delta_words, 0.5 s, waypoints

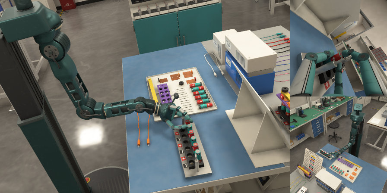R 46 802 919, 71 1 -71, -61 -50 -62, 27, tips 0 -22 152, 17 10 152, -20 12 152. Base. Camera 880, -10 57 82, 98 18 0

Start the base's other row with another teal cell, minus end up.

R right 0 open 4t500499500i503502501m500500500 B500500500
